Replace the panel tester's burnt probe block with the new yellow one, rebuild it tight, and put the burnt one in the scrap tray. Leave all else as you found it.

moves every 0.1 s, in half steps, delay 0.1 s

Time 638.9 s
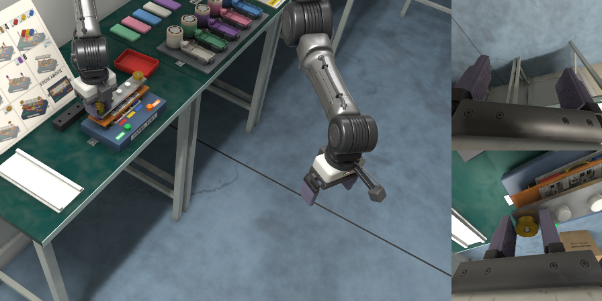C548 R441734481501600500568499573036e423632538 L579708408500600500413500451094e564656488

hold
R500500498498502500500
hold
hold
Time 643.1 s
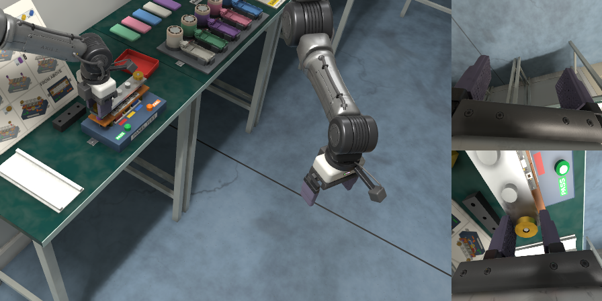C548 R441734481500600500568500427036e385639447 L579708408500600500413500451094e564656488

R500500500500618500500
R500500500500616500500e483494553
R500500500500616500500
R502500498498618500500
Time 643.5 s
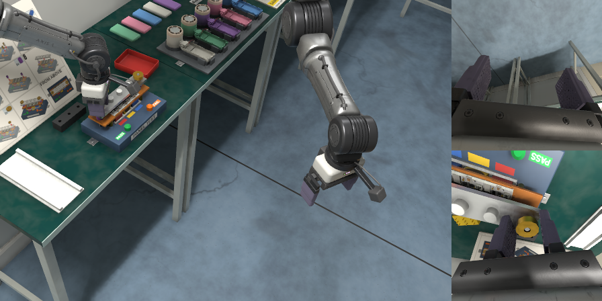C548 R441734481500600501487501401036e381637459 L579708408500600500413500451094e564656488

R500500500498616500500
R500500500500616500500
R500500500500616500500e498492578
R500500500500616500500
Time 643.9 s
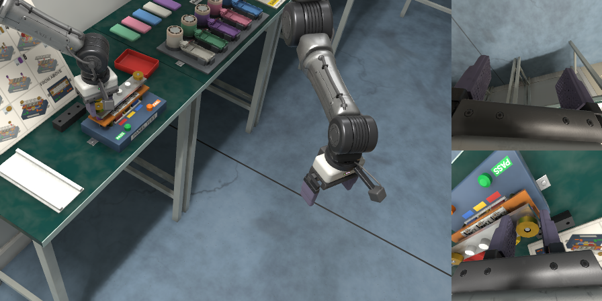C548 R441734481500600500415500447036e379636475 L579708408500600500413500451094e564656488

R500500500500618500500
R500500500498618500500e521490598
R500500500498618500500
R500500500500616500500
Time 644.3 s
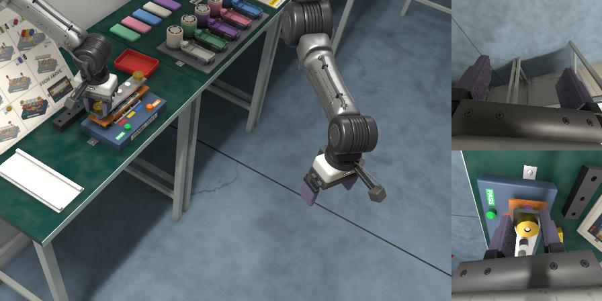C548 R441734481500600500405500533036e381634494 L579708408500600500413500451094e564656488

R500500502500616500500e555494605
R500500500498616500500
R500500500498616500500e580496597
R500500500500616500500
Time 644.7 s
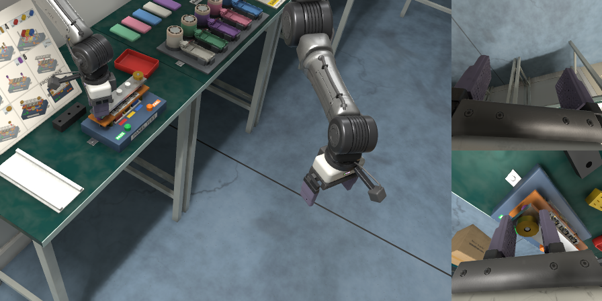C548 R441734481500600500465500594036e393632517 L579708408500600500413500451094e564656488

R502500500500616500500e605498580
R502500500498616500500
R502500500498616500500e618500556
R500500500500608500480e587502534
